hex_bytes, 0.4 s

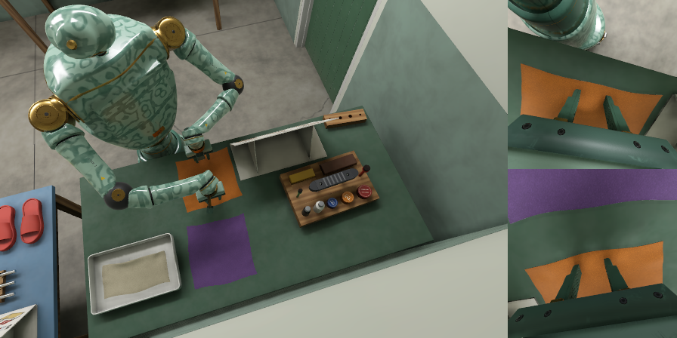R -179 1182 361, 0 100 0, -95 -1 -33, 43. L -240 1182 554, 0 100 1, 95 -1 32, 43. Base. Camera 2000, 0 92 39, 100 0 0

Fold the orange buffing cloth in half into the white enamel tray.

7FF7F982A8008008009BD7FF8028348008008009BE800800800
